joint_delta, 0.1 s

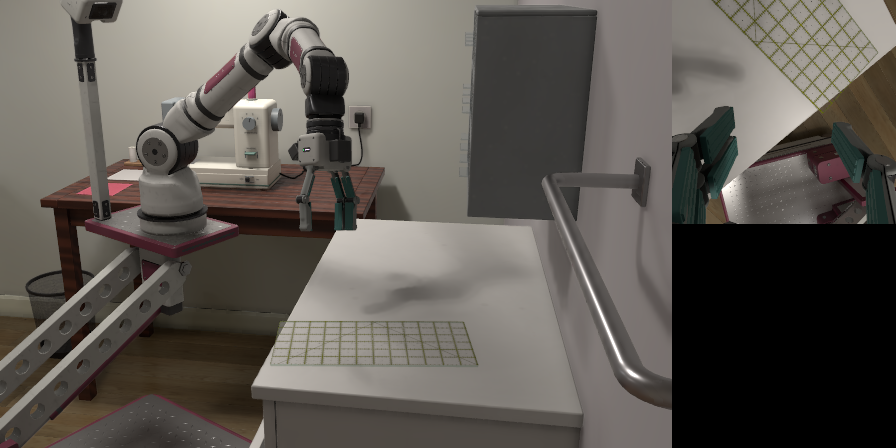R joints 69 47 -61 78 37 61 -29, 135 -625 1005, -24 -19 -95, -96 17 21, 78. Torso joints 332. Camera -769 -1350 1375, 75 58 -31, 61 -79 -1

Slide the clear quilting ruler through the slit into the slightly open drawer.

R541534509463558507613460
